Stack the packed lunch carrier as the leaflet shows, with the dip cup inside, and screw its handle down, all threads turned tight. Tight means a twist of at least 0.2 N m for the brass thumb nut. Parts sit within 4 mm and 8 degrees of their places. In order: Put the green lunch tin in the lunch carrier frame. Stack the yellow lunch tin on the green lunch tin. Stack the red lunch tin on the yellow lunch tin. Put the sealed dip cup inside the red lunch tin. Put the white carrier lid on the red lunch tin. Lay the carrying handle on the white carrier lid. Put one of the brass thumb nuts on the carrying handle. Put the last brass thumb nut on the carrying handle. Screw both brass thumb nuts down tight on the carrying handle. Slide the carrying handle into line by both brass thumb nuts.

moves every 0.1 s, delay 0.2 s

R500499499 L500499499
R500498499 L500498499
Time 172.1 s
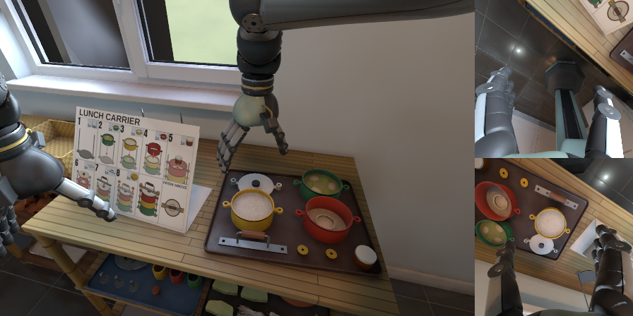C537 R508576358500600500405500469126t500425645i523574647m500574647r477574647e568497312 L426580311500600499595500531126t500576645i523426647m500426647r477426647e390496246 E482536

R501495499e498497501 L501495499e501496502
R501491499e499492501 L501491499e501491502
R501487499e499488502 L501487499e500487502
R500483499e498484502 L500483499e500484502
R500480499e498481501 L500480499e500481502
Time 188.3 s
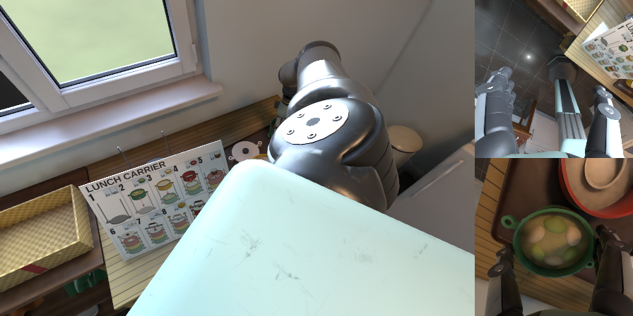C555 R551694434501600500464500407126t500425645i523574647m500574647r477574647e544576368 L391574244500600499550500587126t500576645i523426647m500426647r477426647e407491171 E440554

Rt500501500i500499500m500499500r500499500
Rt500505500i500495500m500495500r500495500
hold
Rt500504500i500496500m500496500r500496500
Rt500503500i500496500r500496500
Rt500498500i500496500m500501500r500496500
Ri500496500r500496500
Ri500496500r500496500
Ri500499500r500496500
Rt500513503i500496501m500494502r500496501
Rt500526505i500489502m500487503r500490502
Rt500536505i500482503m500482504r500483503
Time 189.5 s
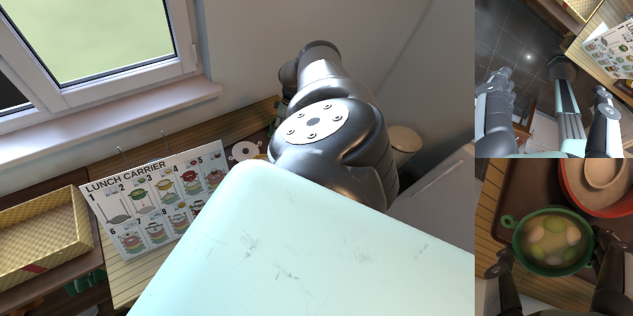C555 R551694434501600500464500407126t500427645i523564647m500570647r477564647e544576368 L391574244500600499550500587126t500576645i523426647m500426647r477426647e407491171 E440554

R500496498t500533504i500481503m500482504r500481503
R500484498t500532503i500480502m500481503r500480502
R501469498
R501455498
R498447496
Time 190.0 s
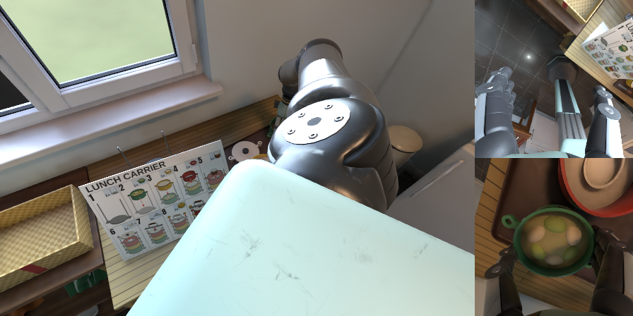C555 R550694433501600500465500407118t500433646i523563647m500568647r477563647e545574368 L391574244500600499550501587126t500576645i523426647m500426647r477426647e407491170 E440554

R487449492499501501500
R475456488
R464463485
R458469483500501500500
R454474482
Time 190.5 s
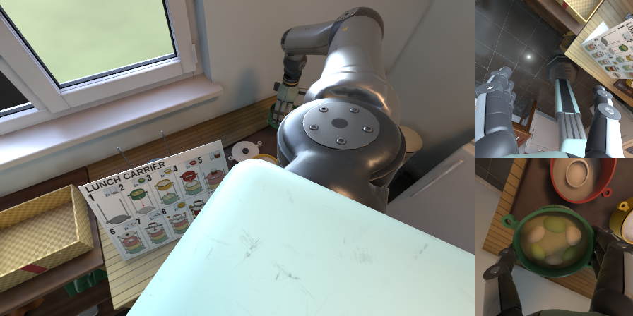C555 R545668431500600501464500407117t500432646i523563647m500567647r477563647e559559366 L390574244500600499550501587126t500576645i523426647m500426647r477426647e407491170 E440554

R453476481499501500500
R453478481499501500500
R452480481500501500500
R451482481
R451484481500501500500
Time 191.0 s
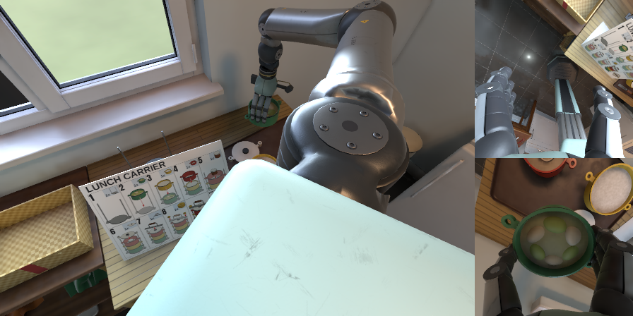C555 R521654422500600500462500407117t500432646i523563647m500567647r477563647e561556365 L391574244500600499550501587126t500576645i523426647m500426647r477426647e407491170 E440554

R451484480
R451485479499501501500
R451486480e471495509
R451486480500501500500e467494509
R451487480e464492507
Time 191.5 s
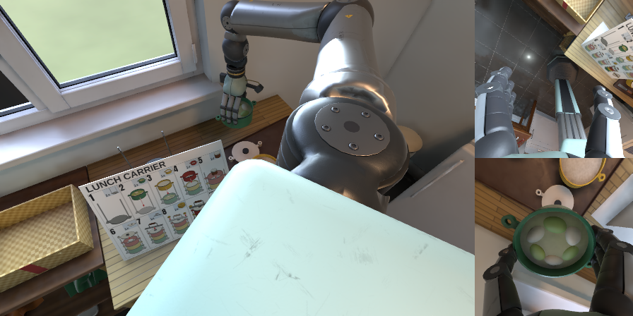C555 R495647412500600500461500408117t500432646i523563647m500567647r477563647e551555369 L391574244500600499550501587126t500576645i523426647m500426647r477426647e408491170 E440554

R451488480e461488506
R450488480500501501500e459483504
R450489480e456483502
R451490480e455486500
R451490480e452489497
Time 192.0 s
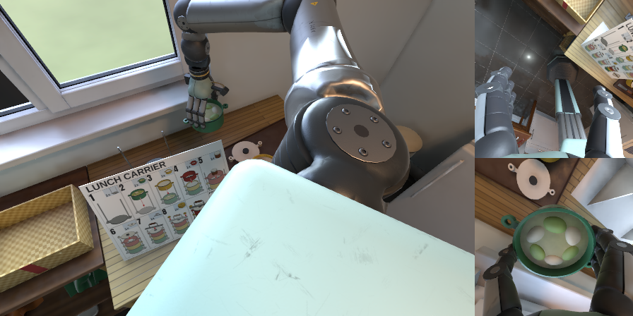C555 R470642403501600500460500409117t500432646i523563647m500567647r477563647e532550373 L391574244500600499550501587126t500576645i523426647m500426647r477426647e408491170 E440554

R452492480500501500500e454494495
R450492480e451491491
R451493479500501501500e449492488
R451494479e449497485
R453497480e451501483
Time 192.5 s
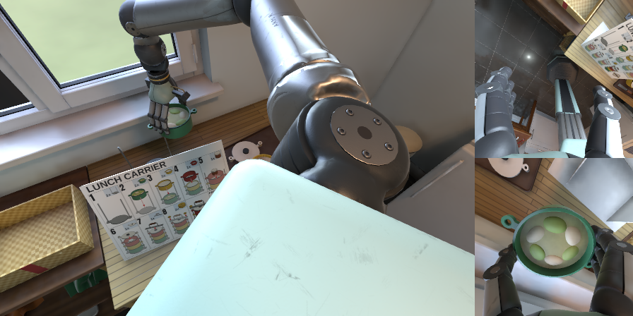C555 R441638391501600500458500409117t500432646i523563647m500567647r477563647e508544371 L391574244500600499550501587126t500576645i523426647m500426647r477426647e408491170 E440554

R456500482501501500500
R467505485
R478507489
R491504495500500501500
hold
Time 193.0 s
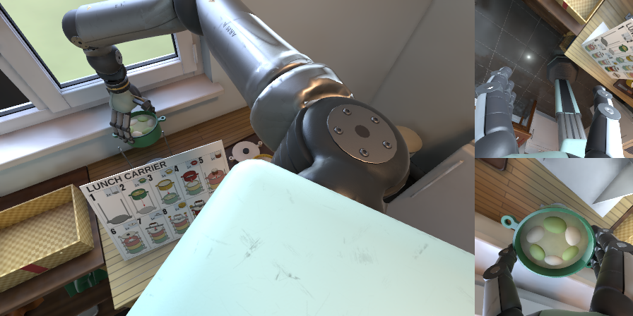C555 R416639382501600500456501410117t500432646i523563647m500567647r477563647e484544362 L391575244500600499550500587126t500576645i523426647m500426647r477426647e409491171 E440554

R502497499
hold
hold
hold
hold
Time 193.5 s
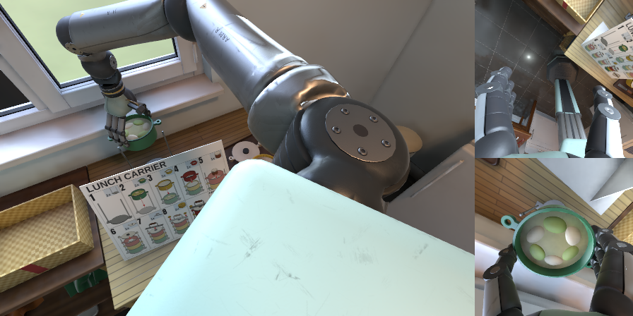C555 R413641381500600500456500410117t500432646i523563647m500567647r477563647e481546361 L391574244500600499550500587126t500576645i523426647m500426647r477426647e408491170 E440554

hold
hold
hold
Rt500531503m500480503
R502497499
